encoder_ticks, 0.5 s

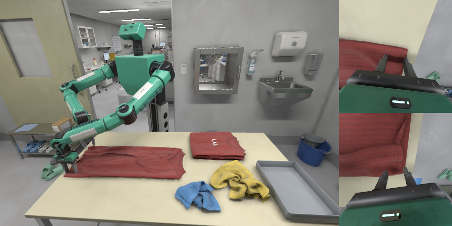R joints 70 31 -98 99 -111 75 34, 529 -107 57, 0 0 -100, 62 -78 -1, 45. L joints 63 -3 -78 39 62 -77 -110, 712 -18 18, 1 0 -100, 47 -88 1, 44. Torso joints 736. Base. Camera 963 849 679, -76 -50 -42, -54 84 -4
2840,2403,931,3180,786,2899,2432,45,2766,2016,1160,2492,2759,1176,796,44,736,0,0,2048

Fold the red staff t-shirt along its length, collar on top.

2809,2391,927,3145,760,2875,2535,45,2766,2015,1160,2490,2759,1177,795,44,736,0,0,2048
